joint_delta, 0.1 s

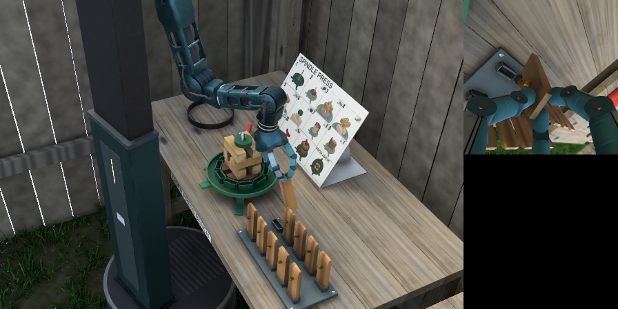R joints 75 10 96 -2 -113 9, 169 -415 170, 2 -56 -83, 11 -82 56, 16, tips 0 -15 153, 14 8 153, -14 8 154. Torso joints 835. Base. Camera -806 -1302 1302, 51 59 -63, 76 -65 1

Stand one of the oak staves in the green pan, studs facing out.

R460467569593507785485t500515493i492495496m508495496 B500500500
